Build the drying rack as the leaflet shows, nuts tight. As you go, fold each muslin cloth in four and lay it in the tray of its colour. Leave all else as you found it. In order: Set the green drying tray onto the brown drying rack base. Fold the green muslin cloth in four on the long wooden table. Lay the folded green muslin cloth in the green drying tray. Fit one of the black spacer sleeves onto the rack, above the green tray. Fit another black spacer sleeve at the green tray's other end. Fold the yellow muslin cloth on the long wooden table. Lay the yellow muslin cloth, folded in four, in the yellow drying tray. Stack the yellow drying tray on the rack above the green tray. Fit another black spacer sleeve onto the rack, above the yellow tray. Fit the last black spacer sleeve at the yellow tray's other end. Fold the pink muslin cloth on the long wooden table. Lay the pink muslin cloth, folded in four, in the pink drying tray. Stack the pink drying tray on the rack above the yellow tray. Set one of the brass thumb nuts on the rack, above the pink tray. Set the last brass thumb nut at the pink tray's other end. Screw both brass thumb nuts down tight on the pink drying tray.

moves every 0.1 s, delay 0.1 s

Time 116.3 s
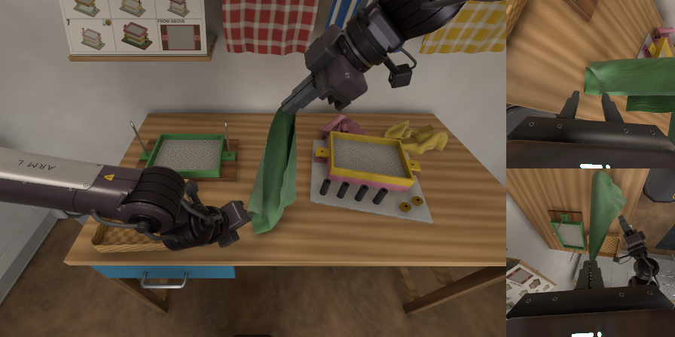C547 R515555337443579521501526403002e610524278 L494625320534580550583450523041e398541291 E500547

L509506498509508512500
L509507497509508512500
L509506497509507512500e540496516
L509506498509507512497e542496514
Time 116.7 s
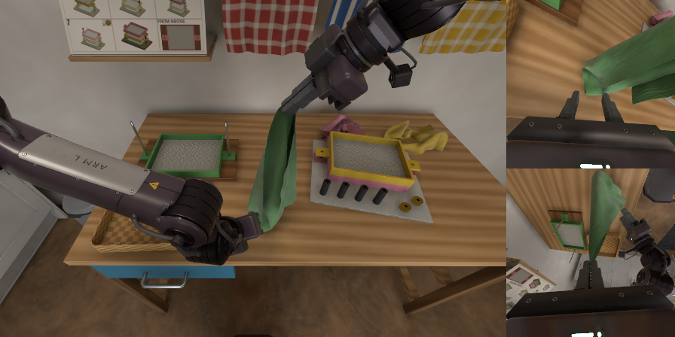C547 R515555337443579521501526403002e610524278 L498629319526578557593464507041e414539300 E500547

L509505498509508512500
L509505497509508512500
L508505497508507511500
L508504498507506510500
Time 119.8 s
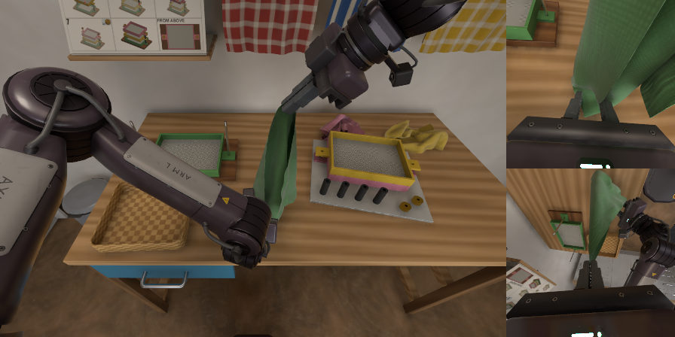C547 R515554337442579521501526403002e610524278 L505638331516570569598493484031e441539307 E500547

hold
hold
hold
hold
hold
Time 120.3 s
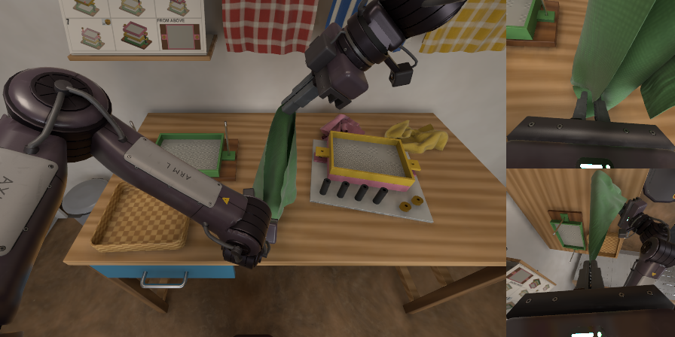C547 R515554337443579521501526403002e610524278 L505638331516570569598493484012e441539307 E500547

hold
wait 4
L498499499
hold
hold
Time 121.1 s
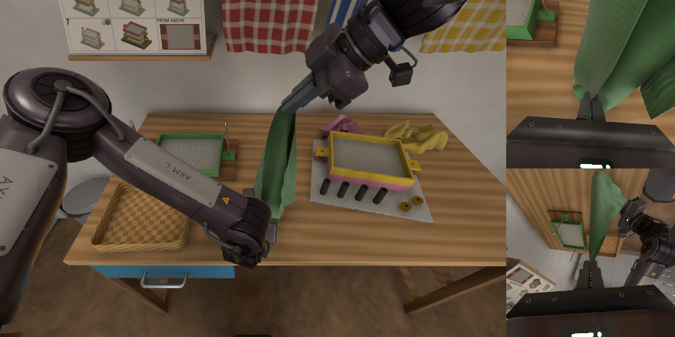C547 R515554337443579521501526403002e610524278 L505638331516570569598493484002e441539307 E500547

hold
hold
R500500498 L495495498500502501500
R501500497501501499500 L490491498499504503500
R502499496502501498500 L484487498498505506500
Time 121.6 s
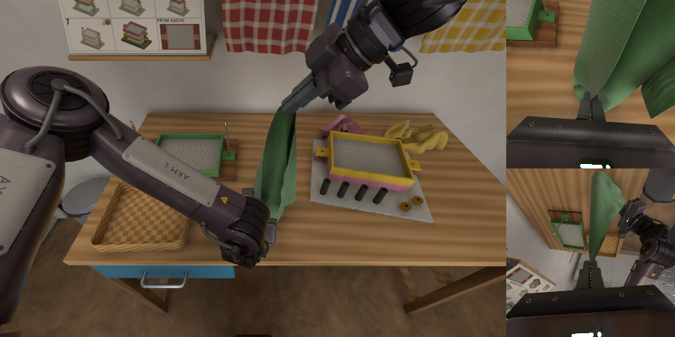C547 R515554337443579521501526403002e610524278 L504638331516571569598494484002e440538307 E500547

R502499496502501498500 L480483499498506508500e483475492
R503500495502500498500 L477480499497507509500
R504501495503500498500 L476479499497508510500
R504500495503501497500 L475479499497509510500
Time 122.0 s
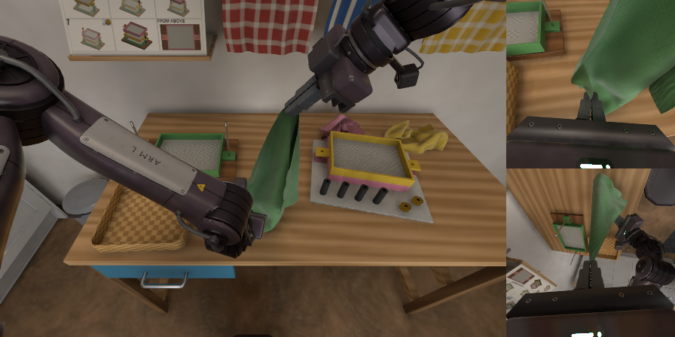C547 R516555335445580524500529404002e611524276 L496631331514575565596504474002e432528303 E500547

R504500495502501497500 L475478499497509510500
R504500495502501497500 L474478499497508510500
R505500495503501498500 L475478499497508510500
R505500494 L478476498498510510500e477481478
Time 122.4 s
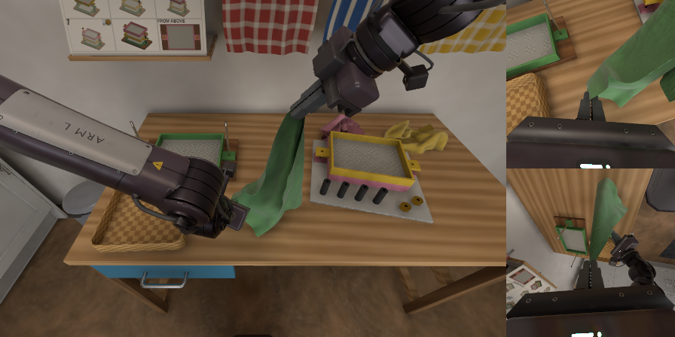C547 R518555334448581527500532405002e612524275 L486623331512579560591515462002e420518296 E500547

R506500493501500499500 L482474496498511509500e478482476
R507500493 L485473494498512509500e478484476
R507500493 L486472493499514509500e478487475
R507501493 L487471493499514508500e477492476
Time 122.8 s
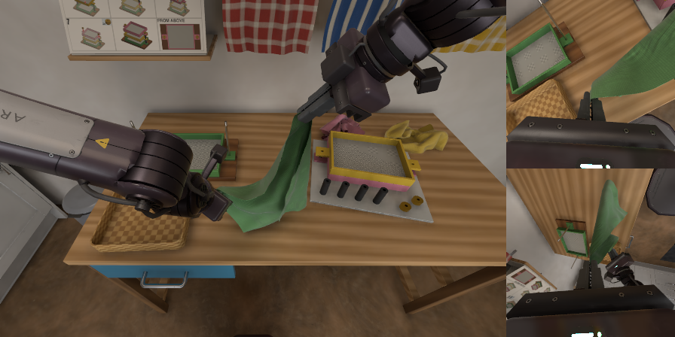C547 R522555332450581529500534406002e615525272 L477611329509583555579528446002e410510285 E500547

R508501492 L488471493498514508500e474501479
R508500492 L487471493498514509500e477503480
R507500493 L487472493499514509500e482499479
R508501493 L487471494499513509500e486496479
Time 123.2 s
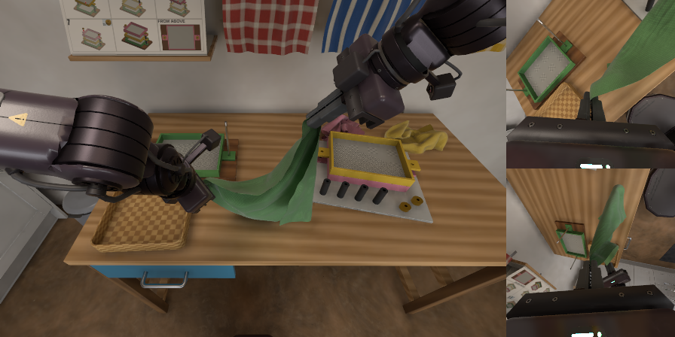C547 R525556329450581529500534406002e618527269 L471598327510585551562535430002e399509274 E500547

R508501493 L487471493499513509500e488496479
R508501493 L488471493499514508500e490496478
R508500493 L489470494499514508500e492496481
R508501492 L492469495499513508500e495496485
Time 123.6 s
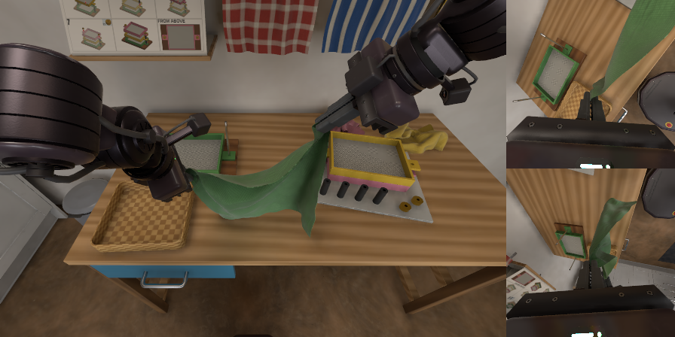C547 R528557327450581529500534406002e620528266 L466587324509587549543540420002e392507264 E500547

R508501492 L494469495499512507500e498495487
R509501492 L496468496499512506500e500493488
R509501492 L497468496499512506500e502492489
R508501492 L497470496499511506500
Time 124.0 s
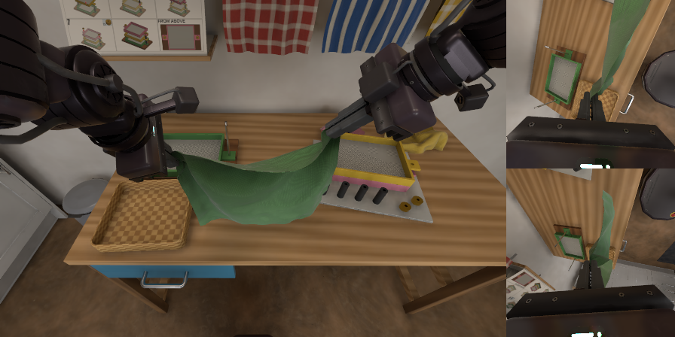C547 R533557324450581529500534406002e623531262 L463572322509589545520543412002e391505257 E500547

R508501494 L497473496499510505500
R506500495 L497479497499508504500
R503500496 L498485498500505503500
R501500497 L499491498
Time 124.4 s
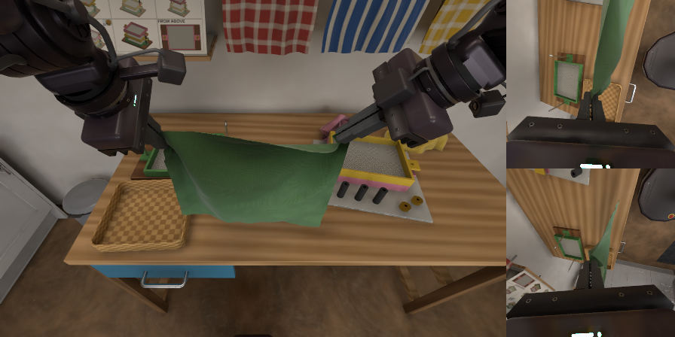C547 R536558321450581529500534406002e624533259 L462560321509590542503542409002e391502254 E500547

L499497498500501500500
L499500499
hold
hold
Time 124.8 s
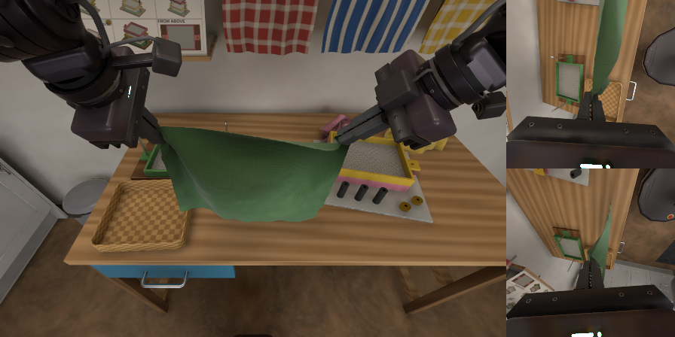C547 R537558321450581529501534406002e625533259 L461558321509590542500542409002e392502253 E500547

hold
hold
hold
hold
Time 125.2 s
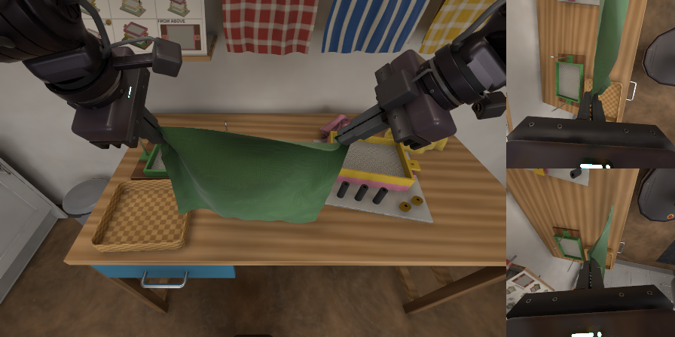C547 R537558321450581529501534406002e625533259 L461558321509590542500542409002e392502253 E500547

hold
hold
hold
hold
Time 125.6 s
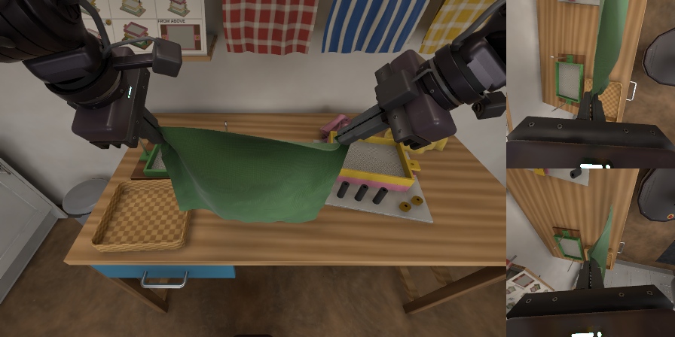C547 R537558321450581529501534406002e625533259 L461558321509590542500542409002e392502253 E500547

hold
hold
hold
hold
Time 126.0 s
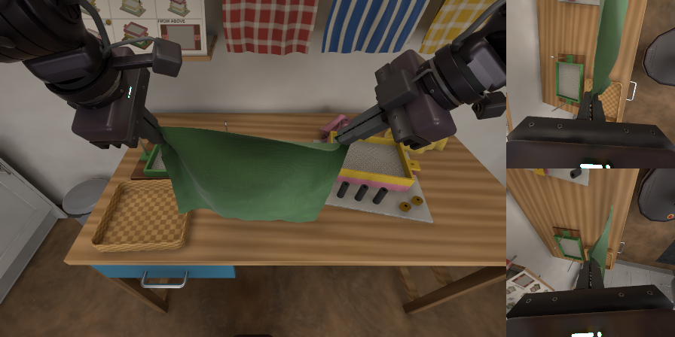C547 R537558321450581529501534406002e625533259 L461558321509590542500542409002e392502253 E500547

hold
hold
hold
hold
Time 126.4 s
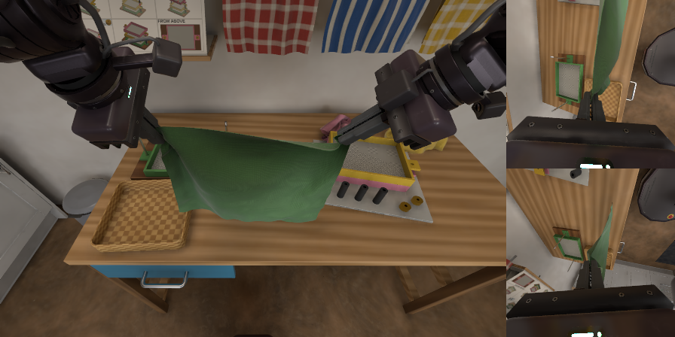C547 R537558321450581529501534406002e625533259 L461558321509590542500542409002e392502253 E500547

hold
R501503497500501499500 L500503496
R502507494 L501508494499500500500
R502512491500500498500 L501512492497500500500
R502515490499500498500 L502515490496500500500
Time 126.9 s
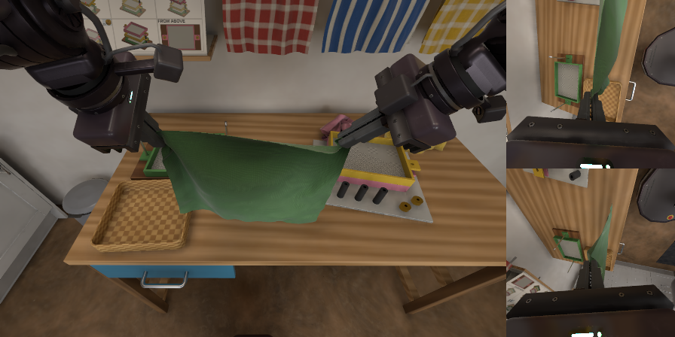C547 R537559320451582529500534406002e625534258 L462559320509590542500542409002e391502253 E500547

R503518489499501497500 L502517488496500500500
R504520488499501497500 L502519488496500500500e500501503
R503520487499501497500 L503520487496501500500
R503519488499501497500 L503520487496501500500
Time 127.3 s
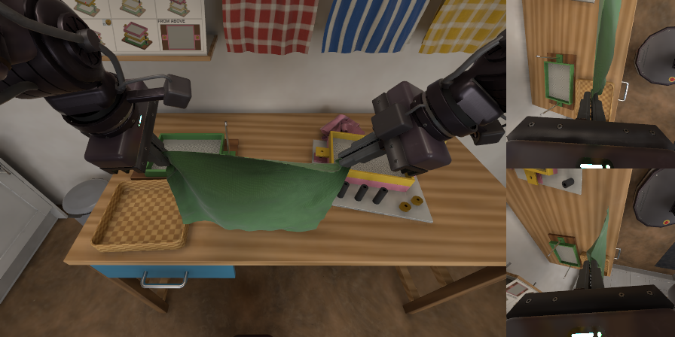C547 R538567316454584529501533406002e627537255 L463567316508593537500537407002e391503255 E500547

R503519493498501498500 L502519493496500500500
R502518499498501498500 L501518500496500500500
R501516508498500499500 L500516508497500500500
R500514514498500500500 L499514514497500500500
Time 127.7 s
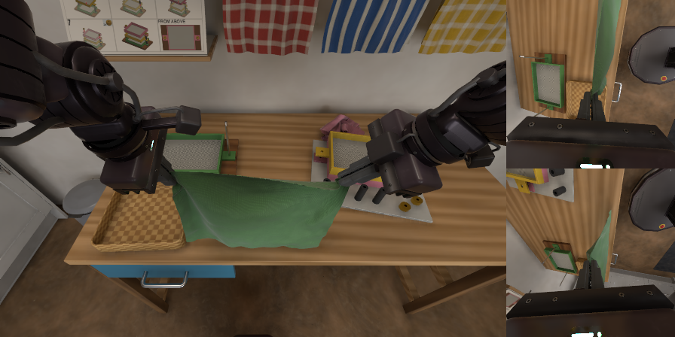C547 R540576313457586527500530405002e628539255 L464576313508595530500530405002e391505259 E500547

R500513517497500500500 L499513517497500500500
R500513517 L500513517498500500500
R500513516498501500500 L500514516498500500500
R499514515498501500500e495497512 L500514515498500500500e508501513
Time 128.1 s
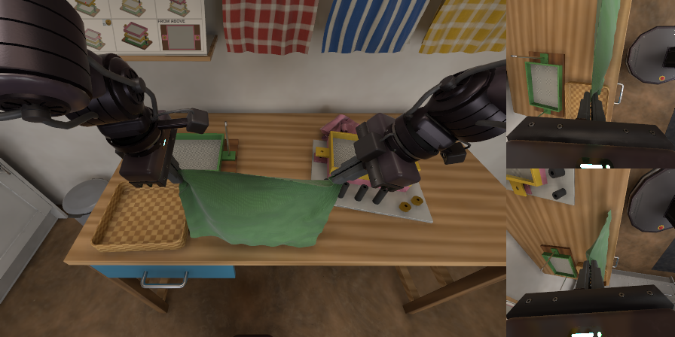C547 R540582319457587524501526404002e626539259 L464582319508596526500526403002e394505265 E500547

R499514516498500500500 L499514515498500500500e508501513
R500514516498500500500 L499515516498500500500e508503514
R500515516498500500500 L499515516498500500500e508504515
R500515516498500500500 L500515516498500500500e508504515
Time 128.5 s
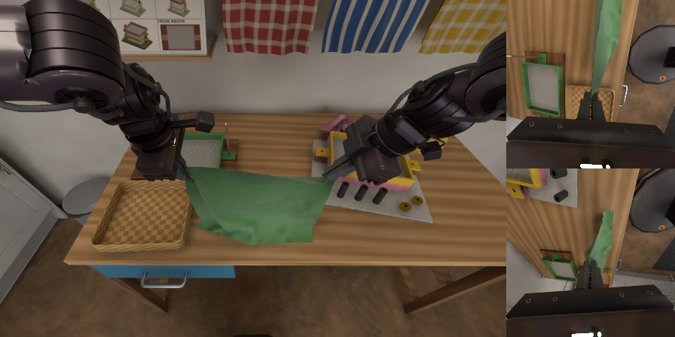C547 R540589328457588520500523403002e624539264 L464589328508597522500522403002e398506270 E500547

R500515515498500500500 L499515515498500500500
R500515515498501499500 L499515515498500500500
R499515515498501499500 L500514515498500499500
R499514515498500500500 L500514516498500499500e508511517
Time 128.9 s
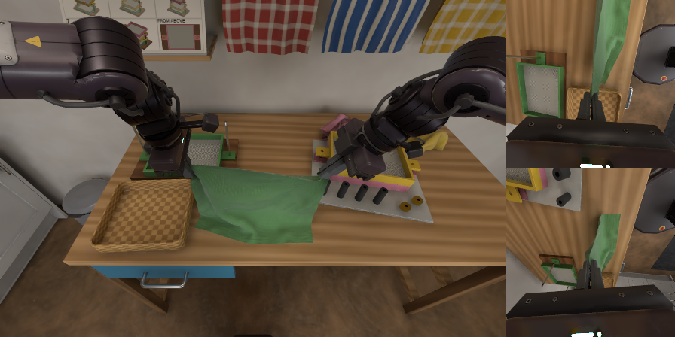C547 R540596335458589517500519402002e621539269 L464597335508598519500519402002e401508277 E500547

R499514516498500500500 L499514516498500500500e507515519
R500514517498500500500 L499514516498500500500
R500514516498500500500 L499514516498500500500
R500513516498500500500 L500514516498500500500
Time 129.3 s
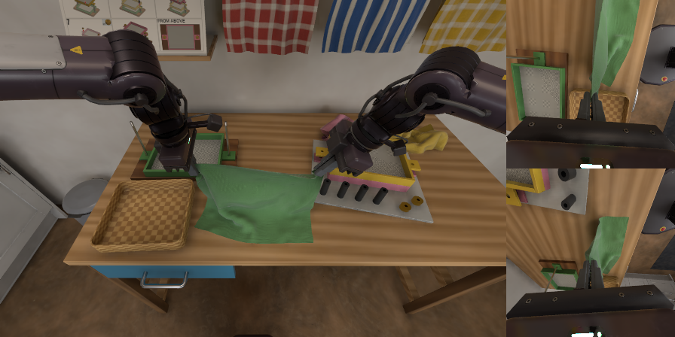C547 R540602341458590514500516401002e617540276 L464602342508598515500516401002e404513283 E500547

R500514516498500500500 L500514516498500500500
R499514516498500500500 L499514515498500500500
R499513515498501500500 L499513514498500500500
R500511513498501500500 L500511513498500500500e511513514
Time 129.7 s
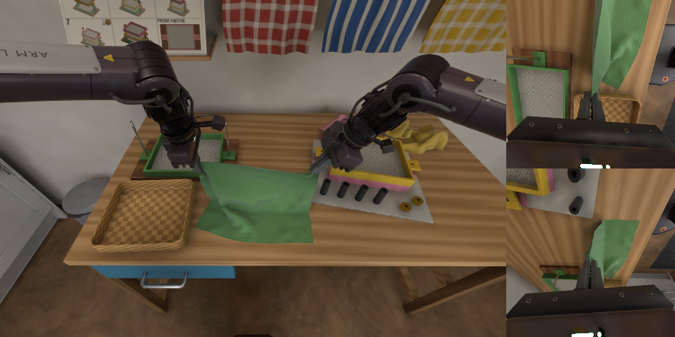C547 R540610350458590510501512401002e613541282 L464610350508599511500511401002e409517289 E500547

R500508509 L500509510e508514512
R499506506499500500500 L499506507499500500500e506511509
R500502503 L499502503
hold
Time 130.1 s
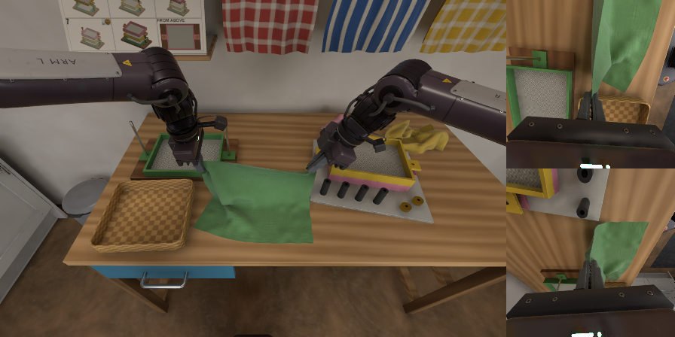C547 R540614355458590508500509400002e609542285 L464614355508599509500509400002e412521293 E500547

hold
hold
hold
R499499499 L499500499
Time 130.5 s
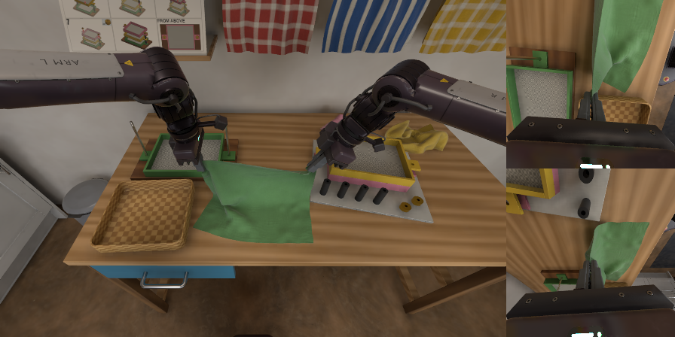C547 R540614355458590508500509400002e609542286 L464614355508599509500509400002e412521293 E500547

hold
R499499499
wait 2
L499499499500500502500
R500498499 L499499499500499504500
L498498499501499507500
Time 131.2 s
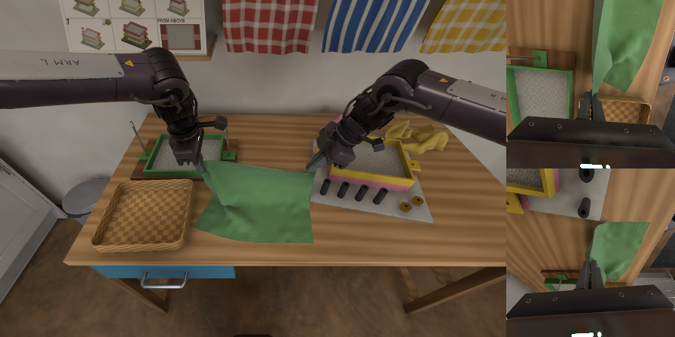C547 R540614355458590508500509400002e609542286 L464615355507599509500509400002e413521294 E500547

R500498499501500500500 L498498499501499509500
R499497499 L497498499501499510500
R499497499501500500500 L497498499501499511500
R499497499501500500500 L497498499501499512500
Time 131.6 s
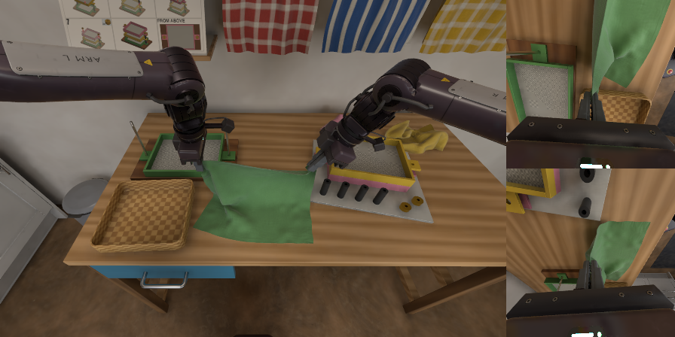C547 R540614356458590509500510400002e609542286 L463614356495599510500510400002e419519296 E500547

R500497500502500500500 L497498500501498512500
L497497500501498512500
R499498499501500500500 L497497499501499512500
R499497499 L497497499502499511500
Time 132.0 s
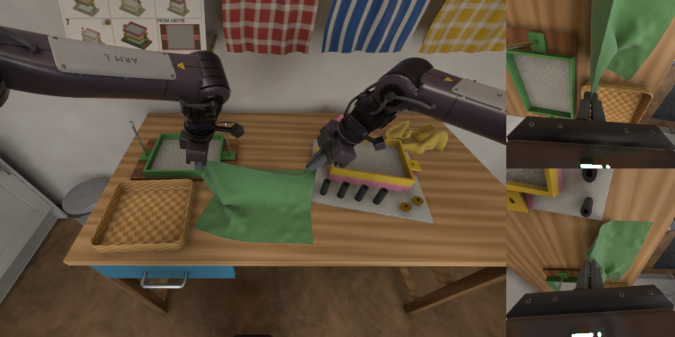C547 R540613356458590511500512401002e610542285 L462614356479597511501511401002e430518298 E500547

R499497499501500500500 L496497499502499511500
R499497499 L496498498501499511500
R499497499501500500500 L497498498500499509500e528501501
L498498499500499507500
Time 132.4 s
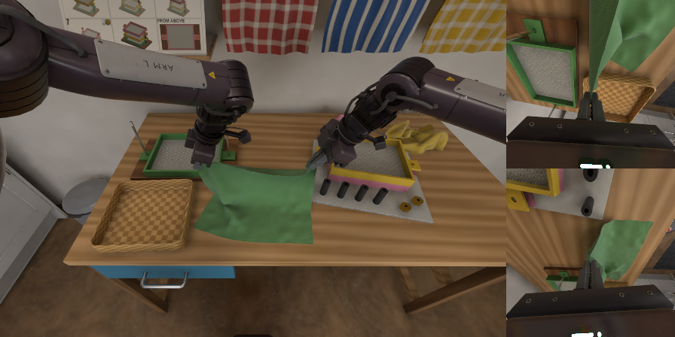C547 R540612356457590512500513401002e610542285 L461612356460591512500514401002e441518299 E500547

L498497499501499505500e519499499
L498499499501500503500
hold
hold
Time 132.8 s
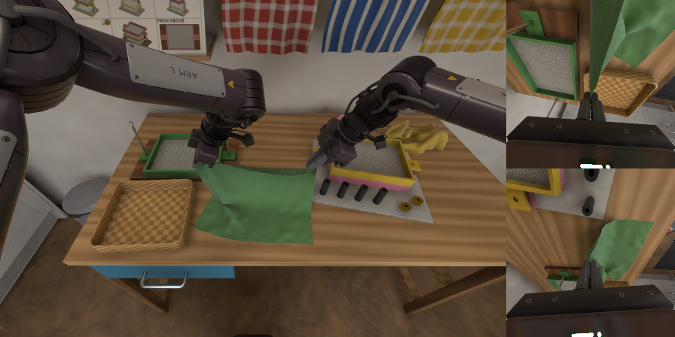C547 R540612356457590512500514401002e610542284 L460612356453587512500514401002e448516298 E500547

R499499499
hold
L499499498
hold
R499495496501500500500 L499495495
R500491492 L499491492501500499500
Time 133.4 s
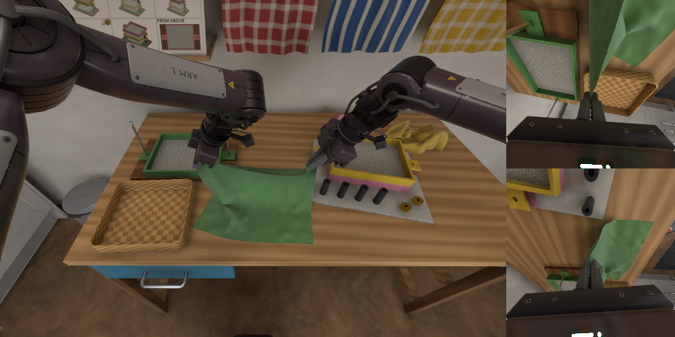C547 R540612356457590512500514401002e610542284 L460612356453587513500514401002e448516298 E500547

R500486487502500499500 L498487488e496487493
R500483484 L498483484501500499500e497481488
R500480482502500500500 L498480482502500498500e493481487
R500479482e508493487 L498479482502500498500e490483487
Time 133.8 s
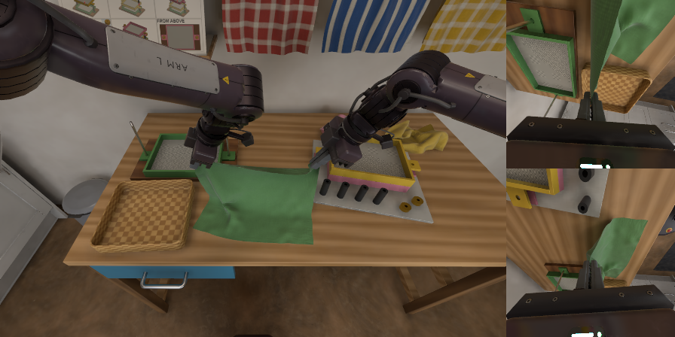C547 R540608352458590514500516401002e613541280 L460608352454587514500515401002e446510295 E500547

R500479482502500500500 L498479482502500498500e492482485
R500479481502500500500 L498479481e495480483
R501479481502500500500 L498479480501500499500e494482483
R501479480502500500500 L498480480502500499500
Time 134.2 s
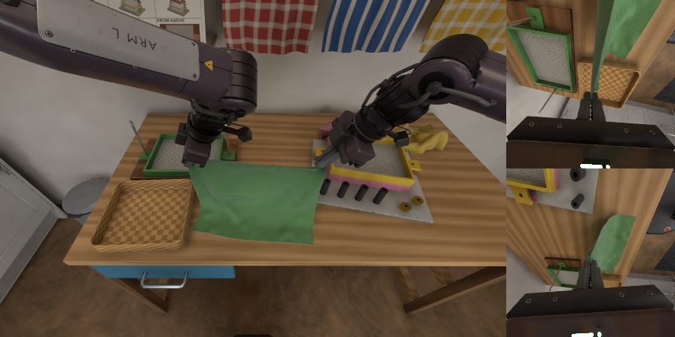C547 R541597344458589517500519402002e618538274 L460597344456588517500519402002e441500287 E500547

R500481479502500500500 L498481479502500499500
R499482478502500500500 L498483478503500499500e494485482
R500483477502500499500 L498484477503500500500e499483478
R500484476502500499500 L498484476502500500500e497486480
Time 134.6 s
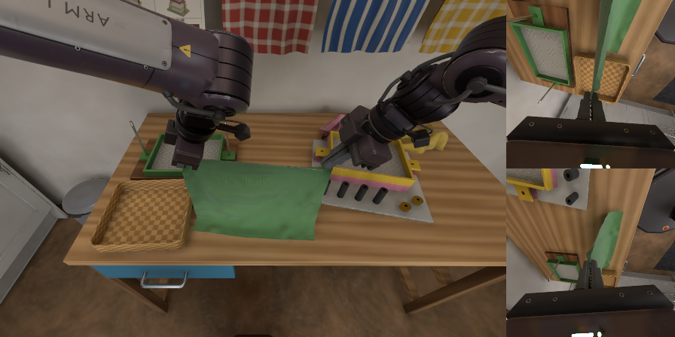C547 R541589335457588520500523403002e622537267 L459589335458588521500523403002e437493279 E500547

R500485476502500500500 L499484476502500500500
R499484477503500500500 L498485477502500500500
R499484477503500500500 L498485477502500500500
R499485477502500500500 L498485477502500500500
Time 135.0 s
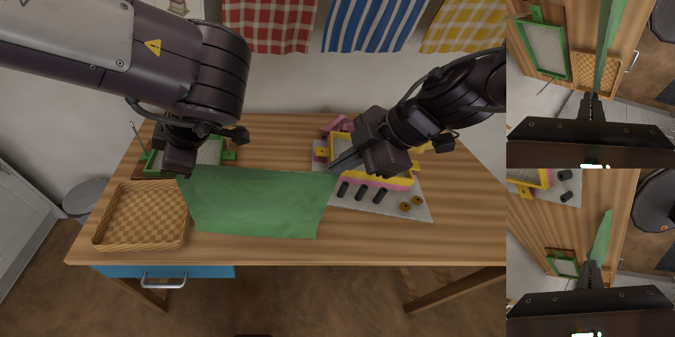C547 R541582325458587524500527404002e625538261 L459582325458587524500526404002e433488271 E500547

R500486478502500500500 L498486478502499500500
R500487480502500500500 L498487480502499500500
R499489484 L499489484502500500500
R499492489501500499500 L499493488
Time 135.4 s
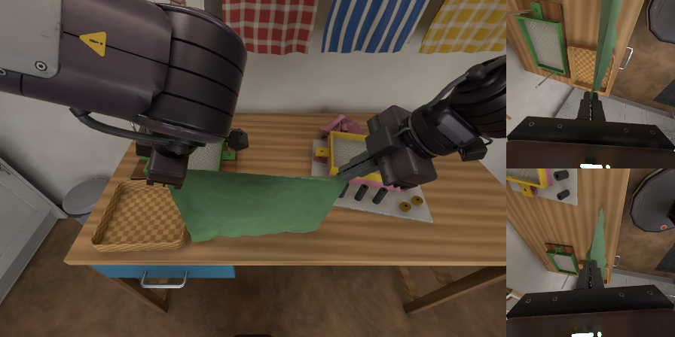C547 R542577317457586527500530405002e627539255 L459577317457587526500529404002e429485264 E500547

R499496494 L498497494
L498499498
hold
L499499499501500500500
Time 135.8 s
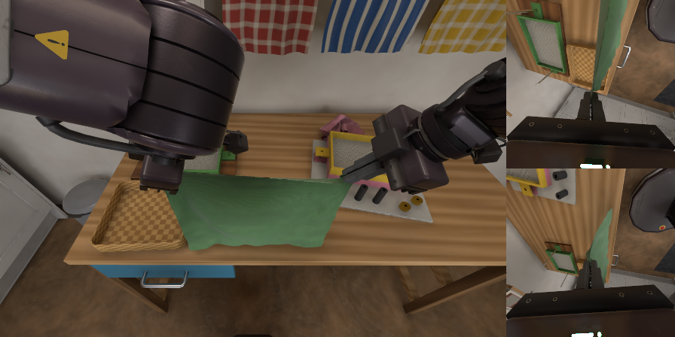C547 R542574314458586528500531405002e627539254 L459574314458586528500530405002e428484262 E500547

R500499498
hold
hold
hold
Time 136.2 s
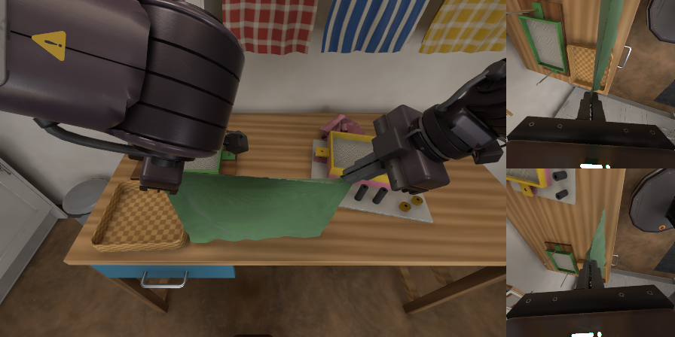C547 R542574313458586528500531405002e627539253 L459574313457586528500531405002e428484261 E500547

hold
hold
hold
hold
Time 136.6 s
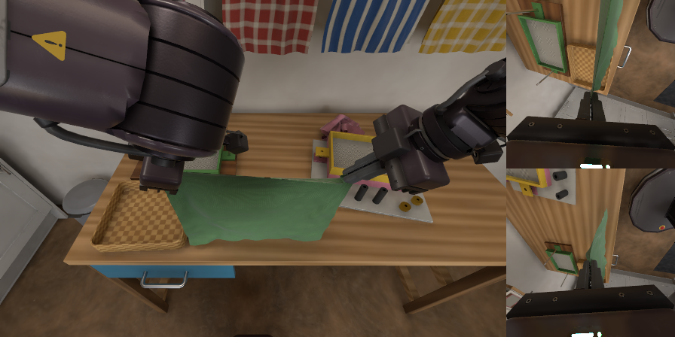C547 R542574313458586528500531405002e627539253 L459574313457586528500531405002e428484261 E500547

hold
hold
hold
hold
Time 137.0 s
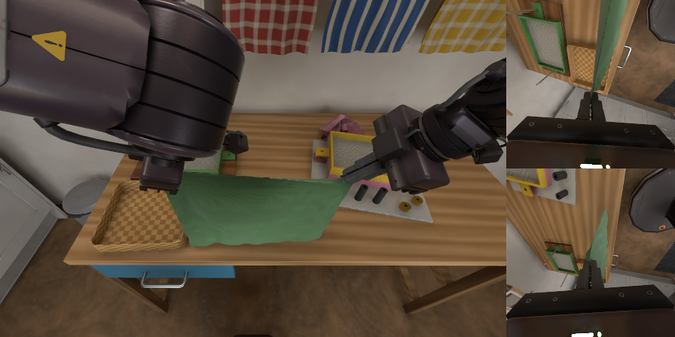C547 R542574313458586528500531405002e627539253 L459574313457586528500531405002e428484261 E500547

hold
hold
hold
hold
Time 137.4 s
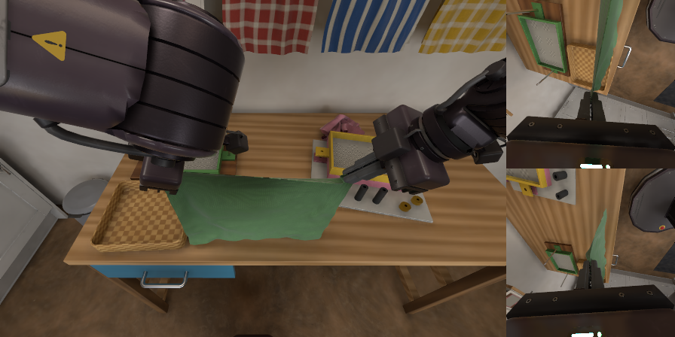C547 R542574313458586528500531405002e627539253 L459574313457586528500531405002e428484261 E500547

hold
hold
hold
hold
